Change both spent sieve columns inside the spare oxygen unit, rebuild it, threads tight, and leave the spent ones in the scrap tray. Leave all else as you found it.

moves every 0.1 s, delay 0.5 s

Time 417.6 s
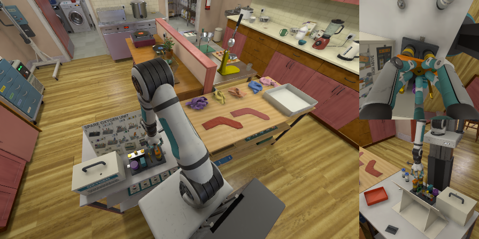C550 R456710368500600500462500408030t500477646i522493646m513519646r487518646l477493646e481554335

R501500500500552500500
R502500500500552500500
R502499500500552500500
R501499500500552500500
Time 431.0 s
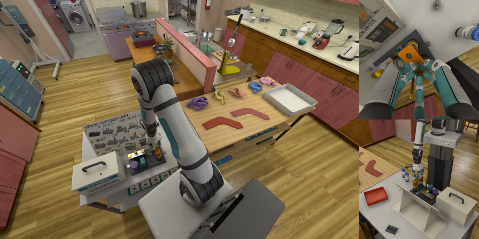C550 R456710367501600500541500409019t500482646i517494646m510514646r490515646l483495646e481554334

R502498500500501500500i500499499m500500499r499500499l499500499
R502497499500505500500t500497499i502498499m501502499r498501499l497499499
R501498499500523501500t500497500i503498500m502502500r498502500l497499500
R501499499500541501500t500498500m501502500r498502500l498499500
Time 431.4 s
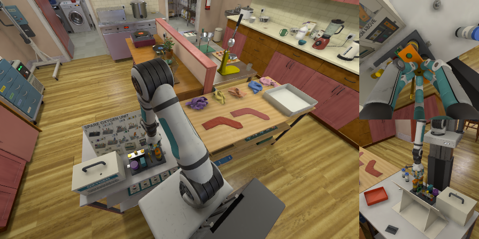C550 R456710368500600500540500408022t500481646i518494647m511515646r490516647l482494647e481554335

R502499500500549500500i502500500l498499500
R501499500500551500500t500499500m501501501l499499500
R501499500500551500500m501501501
R501499499500551500500
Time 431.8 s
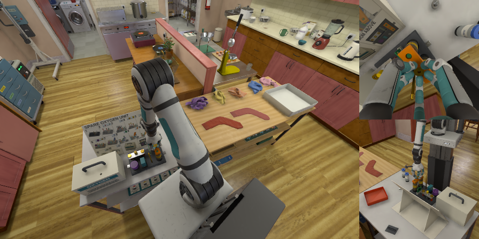C550 R456710368501600500536500407025t500480646i519493646m512516646r488517647l480494646e481554334

R501499499500551500500
R501499500500551500500
R501500500500551500500
R502500500500551500500
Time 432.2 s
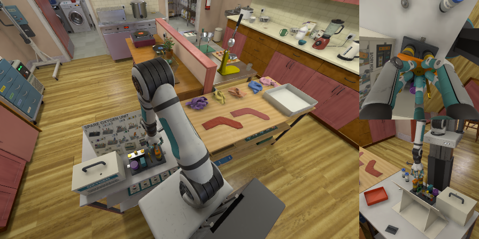C550 R456710368500600500468500405029t500477646i522492646m513518646r487519647l478493646e481554334

R501500500500551500500
R501500500500551500500
R501501499500551500500
R502500499500551500500
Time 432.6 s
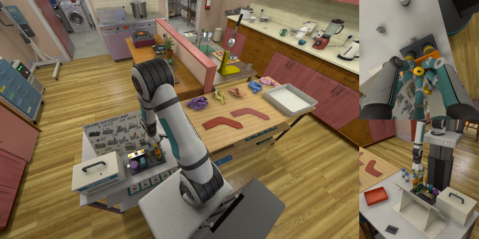C550 R456710368500600500411500454031t500477646i522492646m514519646r487519647l478493646e481554334

R502500500500551500500
R501499500500547500500m499499500r501498500l501500500
R501499500500530500500t500504500i497502500m497496500r503496500l504501500
R501499499500512501500
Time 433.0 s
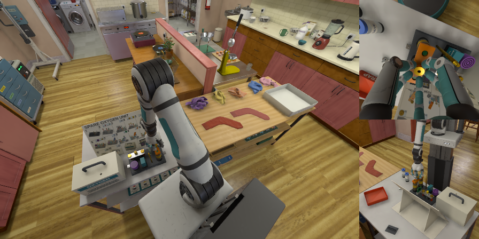C550 R456710368500600500404500529031t500477646i522492646m514519646r487519647l478493646e481554334

Ri496502500m497496500r503496500l504502500
Rt500504500i496501500m497496500l504502500
Rt500499500i496501500m500500499r500499499l500501500
Rt500502499i496501498m497495497r503495497l505501498
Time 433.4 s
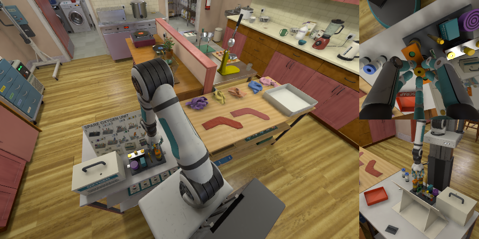C550 R456710368501600500450500587030t500477646i522492646m514519647r487519647l478493646e481554335

R501500500500496500500t500508496i488504493m491488492r509487492l513504493
R502500500500478500500t500514492i481506487m487482487r513481487l520507487
R502499499500459500500t500515492i480506487m487481486r514481486l521508486
R502499499500450500500t500514492
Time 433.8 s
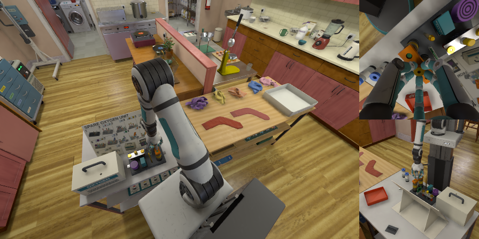C550 R456710368500600500460500592022t500481647i519494647m511515648r489516647l482494647e481554335

R502499499500448500500
R501499499500448500500
R502499500500448500500r512481486
R502499500500448500500
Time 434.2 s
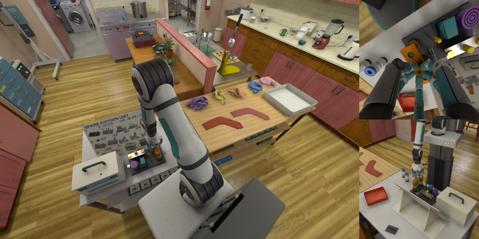C550 R456710368500600500440500580019t500482645i517495646m510514646r490514646l483494646e481554335

R501499500500448500500
R502499500500448500500
R501499500500449500500i480504488l519509487
R501499500500449500500
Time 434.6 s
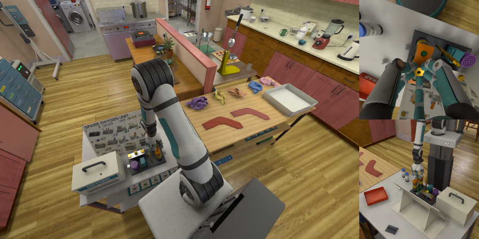C550 R456710367500600500401500514019t500482645i517495645m510514646r490514646l483494646e481554335

R501499500500448500500
R502499500500448500500
R501498500500448500500
R501498500500448501500
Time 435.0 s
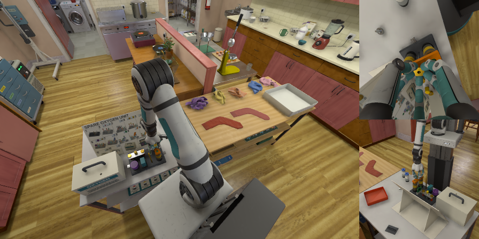C550 R456710368500600500420500440019t500482645i517495645m510514646r490514646l483494646e481554335

R501499500500452501500
R502497500500471500500
R501495500500490500500
hold
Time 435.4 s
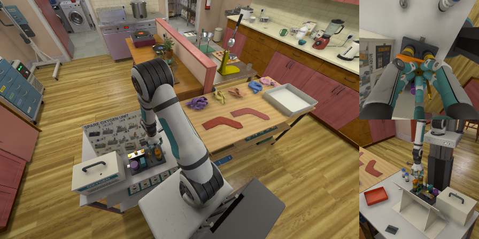C550 R456710368501600500486500401019t500482645i517495645m510513646r491514646l483494646e481555335

hold
hold
R501492500
R500484498
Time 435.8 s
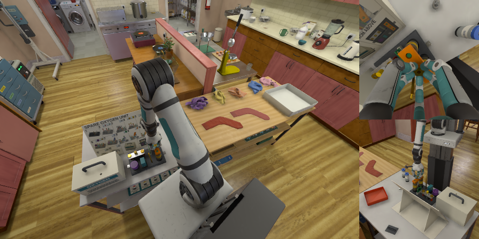C550 R456710368500600500540500408019t500482645i517495646m510513646r491514646l483494646e481554334

R491476493500502500500
R480472486500504500500
R468475480500507500500
R460482475500509500500
